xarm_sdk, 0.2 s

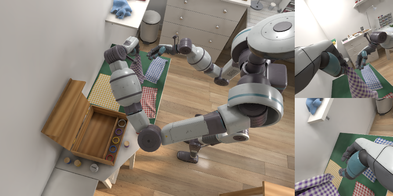R 602 -205 223, 64 68 -36, 48 -71 -51, 28, tips 21 33 153, 30 82 155, 6 82 154. L 670 -64 394, -14 -39 -91, -1 92 -39, 0, tips 19 -47 154, 30 -60 154, 5 -61 155. Base. Camera 440 741 1328, 7 -49 -87, -95 -29 9
right.set_servo_cartesian([602.2, -204.8, 222.6, -124.7, -51.2, -14.5])
right.set_gripper_position(202)
right.move_thumb(21.4, 33.4, 152.9)
right.move_index(30.0, 82.2, 154.6)
right.move_middle(5.9, 81.9, 154.2)
left.set_servo_cartesian([669.8, -64.3, 393.6, -156.8, -7.8, 177.2])
left.set_gripper_position(0)
left.move_thumb(18.7, -46.5, 153.7)
left.move_index(29.8, -60.3, 154.1)
left.move_middle(5.2, -61.2, 154.7)
base.move(0.0, 0.0, 0.0)

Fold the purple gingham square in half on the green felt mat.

right.set_servo_cartesian([599.5, -191.4, 225.0, -125.0, -47.1, -19.8])
right.set_gripper_position(200)
right.move_thumb(21.6, 33.3, 152.9)
left.set_servo_cartesian([669.9, -64.4, 393.9, -156.7, -7.8, 177.2])
left.move_thumb(21.9, -58.6, 150.2)
left.move_index(29.0, -54.3, 152.3)
left.move_middle(5.7, -57.8, 153.0)
base.move(0.0, 0.1, 0.0)
